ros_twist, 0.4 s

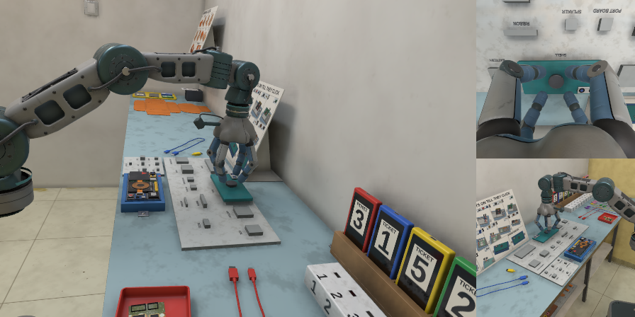R 692 -168 66, -1 0 -100, 91 41 -1, 50, tips 0 -35 157, 34 0 158, 0 35 157, -35 0 158. Camera 178 -834 389, 60 74 -31, 80 -60 11

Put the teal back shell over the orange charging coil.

twist: {linear: {x: 0.011, y: -0.003, z: -0.006}, angular: {x: 0.00, y: 0.00, z: 0.00}}
gripper: {position: 0.050}
thumb: {thumb_x: 0.000, thumb_y: 0.000, thumb_z: 0.000}
index: {index_x: 0.000, index_y: 0.000, index_z: 0.000}
middle: {middle_x: 0.000, middle_y: 0.000, middle_z: 0.000}
ring: {ring_x: 0.000, ring_y: 0.000, ring_z: 0.000}
